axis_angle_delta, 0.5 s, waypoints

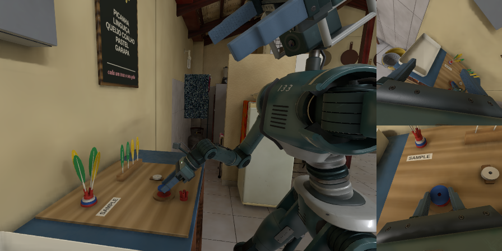R 485 -17 52, 71 16 -69, 21 -98 0, 44. L 302 378 467, 82 -3 -57, 22 -91 36, 110. Base. Camera 314 648 396, 13 -98 -16, -99 -14 3

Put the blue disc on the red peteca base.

right position: 0.0 0.0 -1.7; gripper: 3.9
left position: 0.0 0.0 0.0
base: 0.0 0.0 0.0
